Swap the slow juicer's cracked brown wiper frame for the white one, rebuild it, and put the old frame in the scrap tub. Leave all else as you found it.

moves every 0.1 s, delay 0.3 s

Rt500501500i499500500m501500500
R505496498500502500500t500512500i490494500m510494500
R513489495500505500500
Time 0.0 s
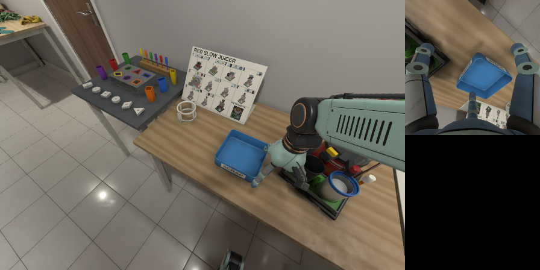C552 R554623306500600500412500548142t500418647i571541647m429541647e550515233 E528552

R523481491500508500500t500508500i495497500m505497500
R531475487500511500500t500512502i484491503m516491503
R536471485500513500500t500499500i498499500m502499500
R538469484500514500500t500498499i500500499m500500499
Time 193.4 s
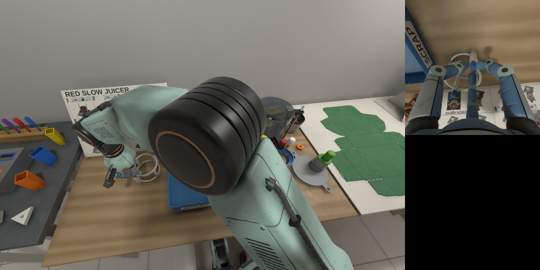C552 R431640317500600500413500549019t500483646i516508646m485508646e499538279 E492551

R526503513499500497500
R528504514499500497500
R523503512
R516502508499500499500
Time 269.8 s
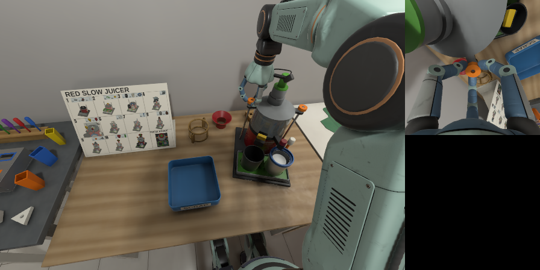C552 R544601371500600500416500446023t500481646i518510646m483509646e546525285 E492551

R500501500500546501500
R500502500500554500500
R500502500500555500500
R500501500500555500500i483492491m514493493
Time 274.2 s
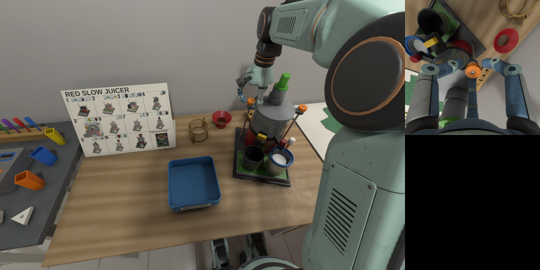C552 R544602370500600500481500598039t500472646i524514646m476514646e546524285 E492551

R500500500501444500500
R500500500501444500500
R500500500500444499500
R500500500500444499500
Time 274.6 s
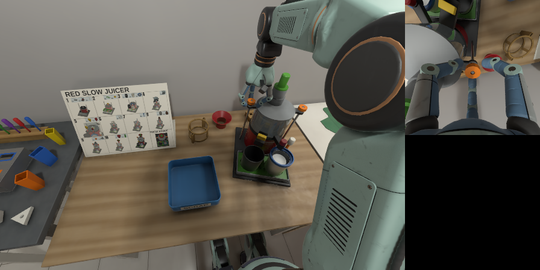C552 R544602370500600500415500553039t500472646i524514646m476514646e546524285 E492551

R500500501500449500500t500505500i495497500m505497500
R500500500500468500500t500511500i490494500m510494500
R500500500500487500500i490494500m510494500
R500500500t500510500i491494500m509495500
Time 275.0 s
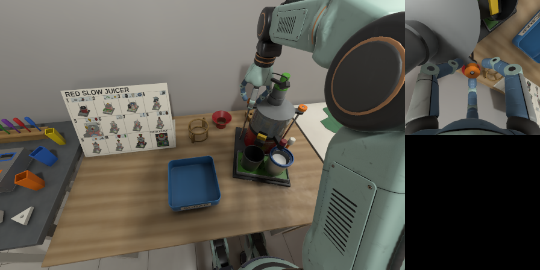C552 R544602370500600500404500471039t500472646i524514646m476514646e546524285 E492551

Rt500501498i497498497m504498497
Rt500505496i491495494m510494493
Rt500510493i485491490m516491489
R500500500500504500500i486492492m515491491
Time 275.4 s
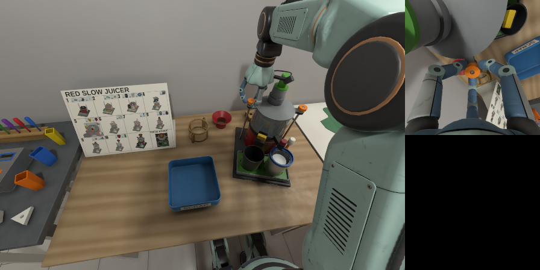C552 R544601371500600500417500445025t500480647i518510648m482510648e546524285 E492551

R500499500500523500500m514492492
R501499500500544500500t500510496
R501499500500554500500
R501499500500555500500m513490493
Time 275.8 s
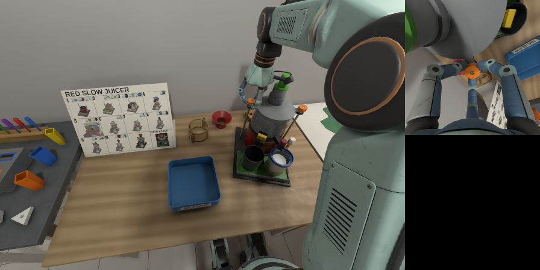C552 R544602370500600500415500447023t500480645i517510646m483510646e546524285 E492551

R501499500500555500500
R501499500500556500500
R501499499500556500500
R501499499500556500500
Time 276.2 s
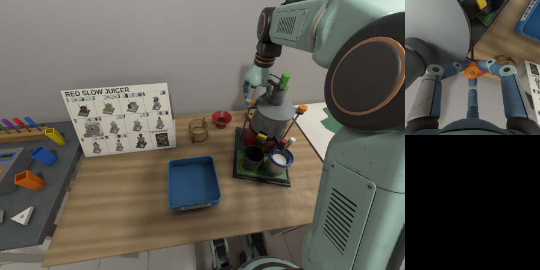C552 R544602371500600500402500517023t500481645i517510646m483511646e546524285 E492551

R501499499500555500500
R501499499500555500500
R501499499500555500500
R501499499500557501500t500509496m512489492
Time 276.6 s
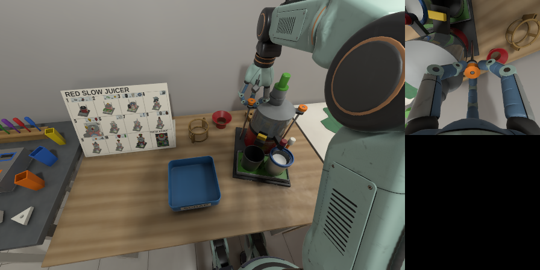C552 R544602371500600500447500585023t500481645i517510646m483511646e546524284 E492551

R501499499500555501500
R500499499500556500500
R500499499499556500500
R500499499500555500500
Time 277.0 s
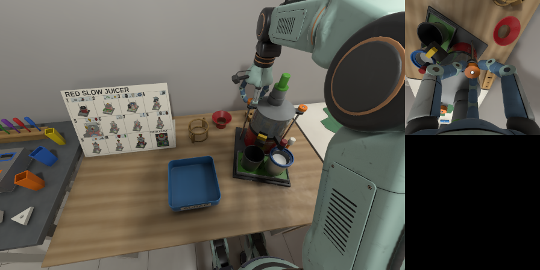C552 R544602371500600500527500596023t500480645i518510646m484511646e546524284 E492551

R500499499500556500500
R500499499500555500500i485494492m511489493
R500499499500556500500
R500499499500556500500
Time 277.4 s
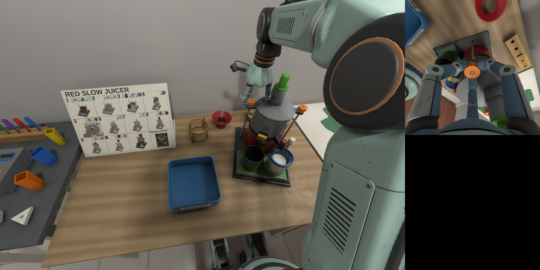C552 R544602371500600500590500544023t500480645i517509646m484510645e546525285 E492551

R500499499500556501500
R500499499500555500500
R500499499500556500500
R499499499500551500500t500508497i488497495m509492495
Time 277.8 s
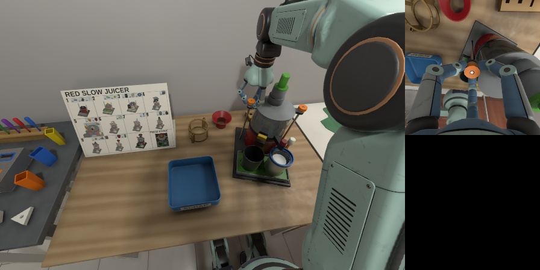C552 R544602371500600500593500463023t500480646i517510646m483509646e546525285 E492551

R499499499500533500500t500503499i497499499m504498498
R499499500500509500500t500499500i502501501m500501500
R500499500500480500500t500497500i503502501m498502500
R500500500500457500500t500495500i504503500m497502500
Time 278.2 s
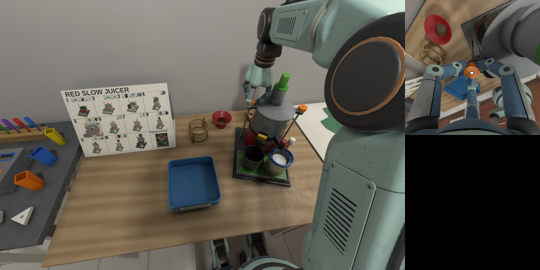C552 R544602370500600500538500408023t500480646i517507645m482509646e546524285 E492551

R500500500500446500500
R500500500500444500500t500498500m497502500
R500500500500445500500i502502500
R500500500500444500500t500499500i501502500m498502500
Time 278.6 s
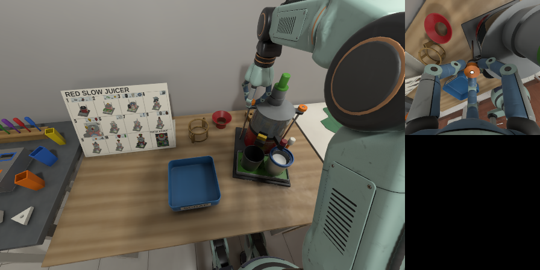C552 R544602371500600500557500418029t500476646i521509646m480511646e546524285 E492551

R500500500500444500500i501503501
R500500500500444500500
R500500500500444500500t500499501m499501501
R500500500500445500500
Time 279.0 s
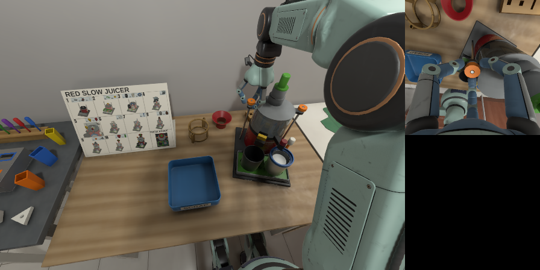C552 R544602371500600500599500487035t500474646i523511646m478512646e546525285 E492551

R500500500500445500500
R500500500500445500500
R500501500500445500500
R500501500500445500500
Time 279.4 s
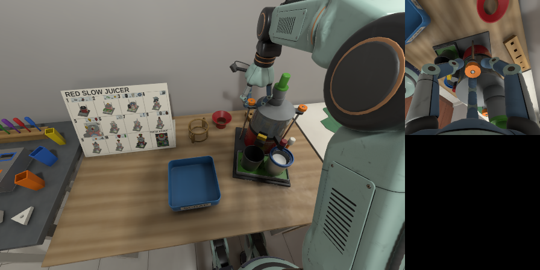C552 R544602371500600500576500565038t500473647i524513647m477513646e546525285 E492551

R500501500500444500500m499501500
R500501501500444500500
R500500500500444500500
R500499500500444500500
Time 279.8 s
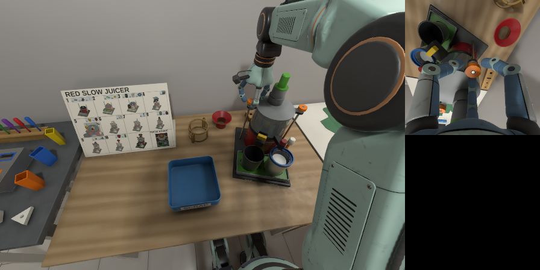C552 R544602370500600500503500600038t500473647i524513647m476513647e546524285 E492551

R500499500501445500500
R501500500501445500500m501500500
R500501500500445500500t500499500
R500501500500444499500
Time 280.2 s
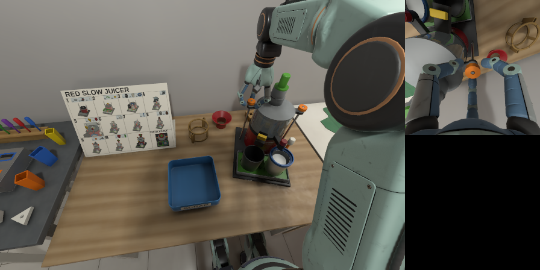C552 R544602370500600500427500569038t500474647i524513647m476514647e546524285 E492551

R500501500500444499500
R500500500500448500500t500506500i495498500m505497500
R500500500500467500500t500512500i489494500m510494500
R500501500500488500500t500512500m510493500
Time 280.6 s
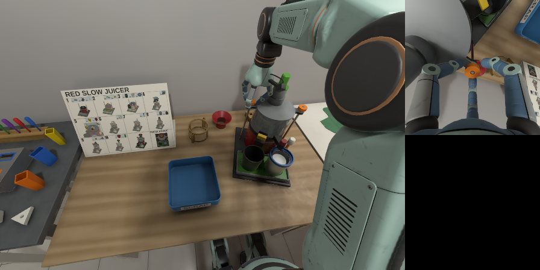C552 R544602371500600500400500493038t500473647i524513647m476514647e546524285 E492551

Rt500501499i499499499m501499499
Rt500504496i496498496m506496495
Rt500509494i490494493m513493492
R500500500500500500500t500512494i487493492m516491491
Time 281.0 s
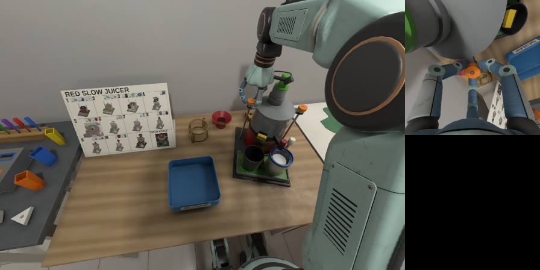C552 R544602371500600500416500446025t500480648i517510647m482511648e546524285 E492551

R500499500500504500500i488493494
R500499500500523500500
R500499500500544500500t500509496i491495495m512493494
R500499500500553500500t500507498i492498497m508493496
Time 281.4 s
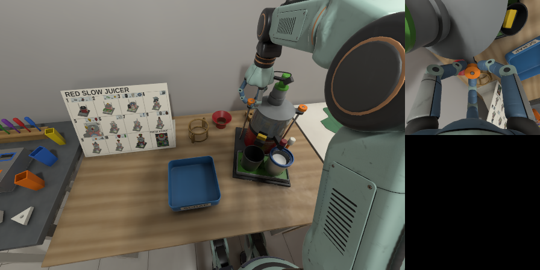C552 R544602370500600500416500445024t500480646i516509645m482510646e546524285 E492551

R501499496499556501500t500509497i485499495m504492497
R501499493499557501500t500510495i481494492m506495496
R500500489498557500500t500511495i477490491m506497497
R499500491499558500500i483486491
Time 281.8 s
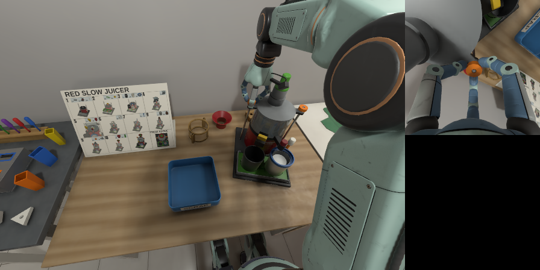C552 R544602372500600501400500495024t500480646i524509646m488508643e546525284 E492551

R499500497499557501500i490485494m509497496
R498500497499557501500i493484494m510498495
R497500498499556501500
R496500498499556501500
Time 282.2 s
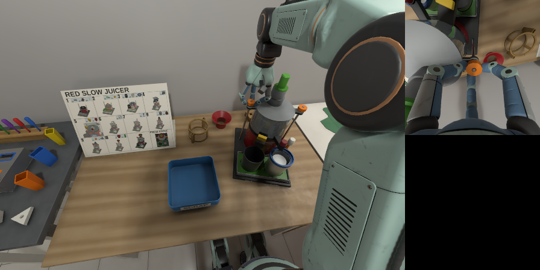C552 R545602371500600501430499571020t500481645i515517646m488504643e546524284 E492551

R495500499500555501500
R495500501500557500500
R495500502500556500500i493485494
R495500503501555500500
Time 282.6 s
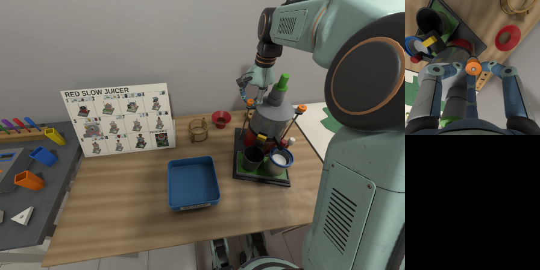C552 R545602370500600500505500600020t500481646i516515646m488503642e546525285 E492551

R495500504501555500500
R496500505501557501500i488487492m508500497
R497500507501556500500
R498500507501556500500
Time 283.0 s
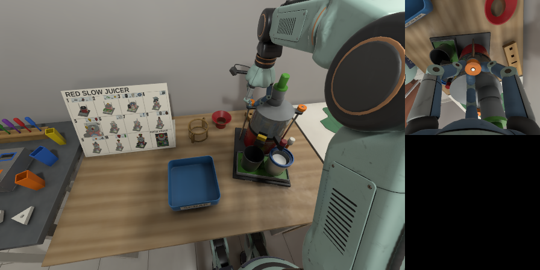C552 R545602370501600499578500563020t500480646i516515646m488503642e546524285 E492551

R499500507501556500500
R501500506501555500500
R501500506501557499500
R502500506501557499500m512499495
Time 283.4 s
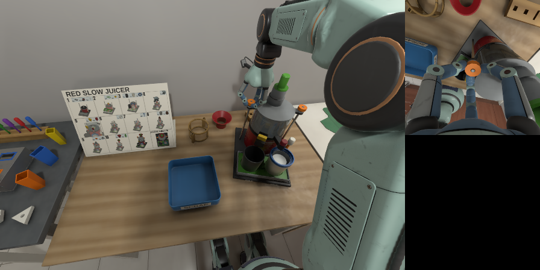C552 R544602370500600499599500484021t500480646i513516645m485503643e546524285 E492551

R503500505501553500500t500508496i493489495m509499496
R504500505501534500500t500502499i498496499m503499499
R505500504500510499500t500498500i501500500m499500500
R504500503500480499500t500496500i504500500m498501500
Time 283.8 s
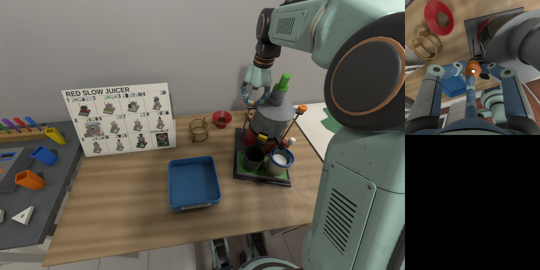C552 R544602370500600499555499416021t500481646i512517645m485504643e546524285 E492551

R503501502501456500500t500495500i506501500m498502500
R502501501501446500500t500494501i508500501m497506501
R501500501500445499500i508497501m497507502
R501500501500444499500i508496501m497508502
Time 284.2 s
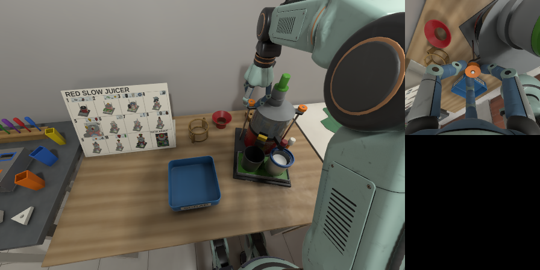C552 R544602370500600499540500408027t500479646i513519645m480504644e546524285 E492551

R500501500500445500500t500499500i505496501m499506502
R500500500500446500500m500503501
R500500500500445500500
R500500500500445500500m501500500
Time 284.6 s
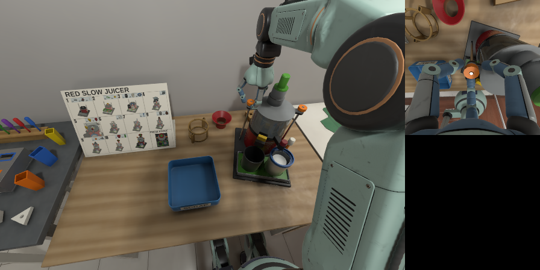C552 R544602371500600500594500467037t500473647i521516646m476511646e546525285 E492551

R501500500500445500500
R501501501500445500500m501504501
R500501501500445500500m500503501
R500501500500445500500
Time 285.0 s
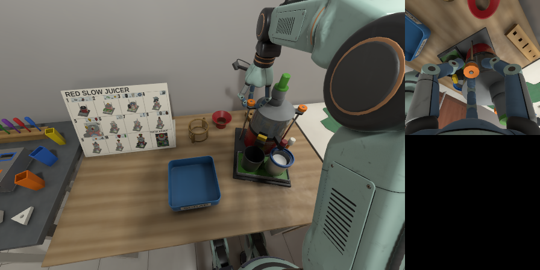C552 R544602370500600500589500546038t500473647i524514647m476510646e546524285 E492551

R500501500500445500500m500504500
R500501500500444500500
R500501500500445500500
R500500500500446500500m499500500
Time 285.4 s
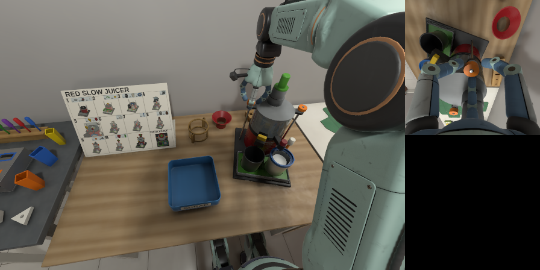C552 R544602371500600500526500596038t500473647i524514647m477513646e546524285 E492551

R500500500500449500500t500506500i495497500m504496500
R500500500500467500500t500512500i489494500m509493500
R501501500500487500500t500511500m510493500
R500501501t500501500i495497500
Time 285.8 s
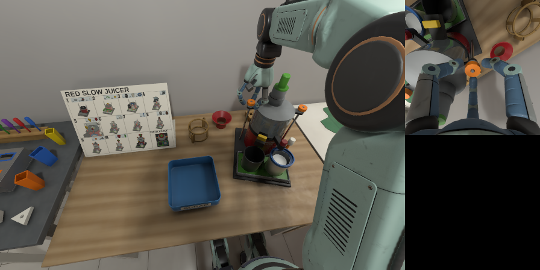C552 R544602370500600500447500585040t500473647i524514647m476516646e546524284 E492551

Rt500504497i495496496m502498497
R500502502t500509495i489492493m508495494
Rt500515493i484490490m513493491
Rm512494493
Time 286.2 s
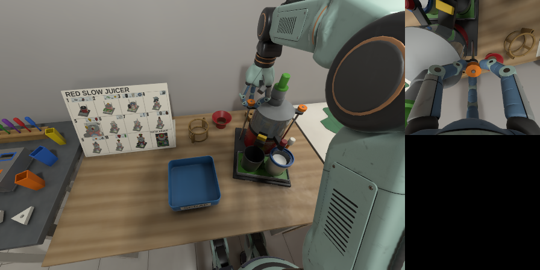C552 R544602370500600500424500565027t500478648i519512648m483510647e546524285 E492551

Rt500514494i485490492
hold
R501500502501513500500
R501501502501535500500
R500500501500550500500m509493495
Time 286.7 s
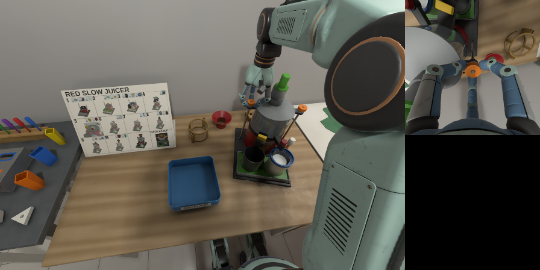C552 R544602370500600500424500565025t500478647i518512647m484509645e546524285 E492551

R501500501500555501500
R500500501501556501500i483493492m509492495
R500500501501555500500
R500500501500555500500
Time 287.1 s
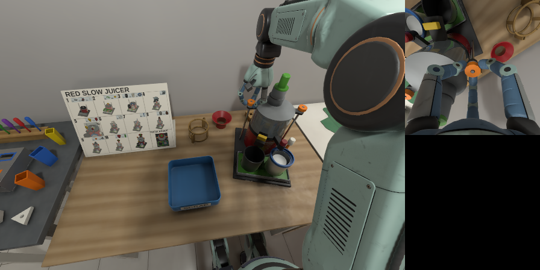C552 R544602370500600499468501595023t500480646i519509646m485510644e546524285 E492551

R500500501500556500500i485494493
R500500502500556500500
R500500502500556500500
R501500502500556500500
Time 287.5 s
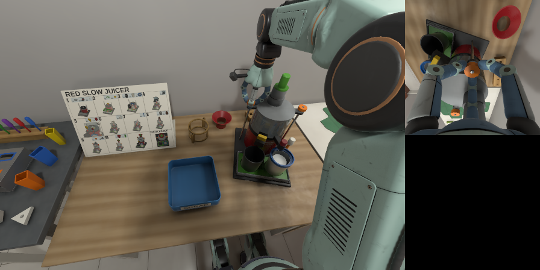C552 R544602370500600500548500588023t500479646i518510646m484509645e546524285 E492551

R501500502501556500500
R500500502501556500500
R500500502500556500500
R501500502500555500500
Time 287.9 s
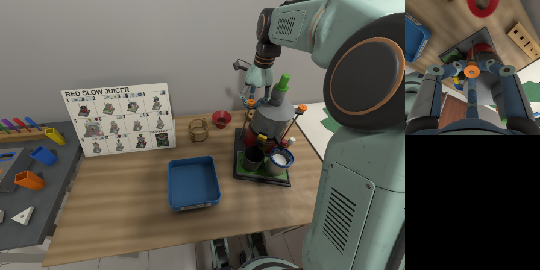C552 R544602370500600499597500525023t500479646i517510646m483508645e546525285 E492551

R501500502500557500500i488492493m514494493
R501500501501556500500
R501500501500555500500i485498494m514491493
R501500501500544500500t500505498i492499498m507494497
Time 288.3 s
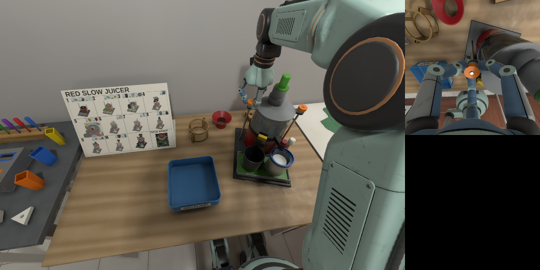C552 R544602370500600499584500445024t500481646i517509646m482510645e546525285 E492551

R502500500500523500500t500499501i499503501m499497500
R501500500500495500500t500496501i501508501m497498500
R501500500500468500500t500494500i503510501m496499500
R501501500500451500500t500493500i507508501m494499500
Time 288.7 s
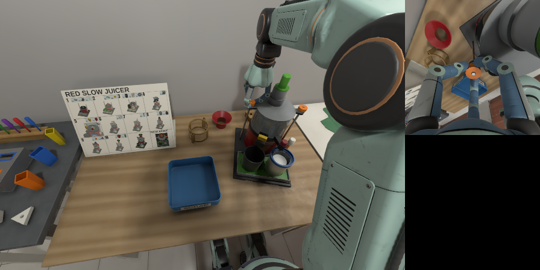C552 R544602371500600500530500405023t500483645i519500645m483515646e546525285 E492551

R500501500500445500500t500494500i507509501m494500500
R500500500500445500500i506509502m497500501
R500500500501444500500i501505501
R500500500501444500500i499501500
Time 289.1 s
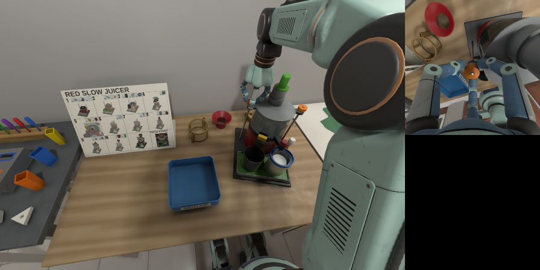C552 R544602370500600500572500431033t500475646i522509645m478513646e546525285 E492551

R500500500500444500500i499499500m501500500
R500500500500444499500
R500500500500444500500
R501500501500457500500t500511500i490494500m502503500
